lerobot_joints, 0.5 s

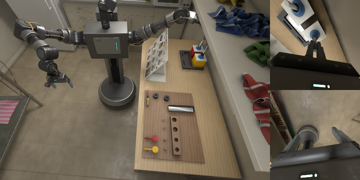R joints 137 33 -128 103 -73 35 152, 511 -300 154, 0 0 -100, 0 -100 0, 110. L joints -11 132 -57 54 -49 72 12, 189 843 212, 0 0 -100, 79 61 0, 11. Torso joints 612. Base. Camera 1076 179 949, -54 4 -84, 4 100 2
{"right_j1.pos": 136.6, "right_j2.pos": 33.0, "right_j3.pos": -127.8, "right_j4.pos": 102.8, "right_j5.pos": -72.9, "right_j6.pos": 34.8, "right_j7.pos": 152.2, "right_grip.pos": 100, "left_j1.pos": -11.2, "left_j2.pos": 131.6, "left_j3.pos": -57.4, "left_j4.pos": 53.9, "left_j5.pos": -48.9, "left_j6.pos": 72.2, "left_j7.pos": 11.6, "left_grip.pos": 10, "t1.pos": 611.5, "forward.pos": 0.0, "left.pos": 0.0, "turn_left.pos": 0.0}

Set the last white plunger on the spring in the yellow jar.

{"right_j1.pos": 136.6, "right_j2.pos": 33.0, "right_j3.pos": -127.8, "right_j4.pos": 102.8, "right_j5.pos": -72.9, "right_j6.pos": 34.8, "right_j7.pos": 152.2, "right_grip.pos": 100, "left_j1.pos": -10.5, "left_j2.pos": 131.2, "left_j3.pos": -56.7, "left_j4.pos": 55.1, "left_j5.pos": -49.3, "left_j6.pos": 70.4, "left_j7.pos": 11.9, "left_grip.pos": 6, "t1.pos": 611.5, "forward.pos": -0.1, "left.pos": 0.0, "turn_left.pos": 0.0}
